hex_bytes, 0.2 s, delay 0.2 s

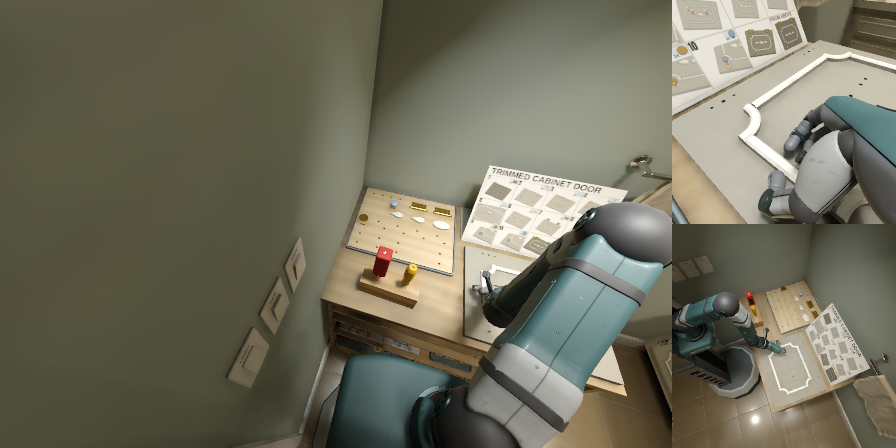R 502 806 371, -13 77 62, 99 13 5, 15, tips 17 26 107, 17 68 108, 6 43 74. Base. Camera 837, 0 78 62, 100 0 0

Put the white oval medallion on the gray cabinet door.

8187F07E4800800800D93800800800800800800800800800800800800
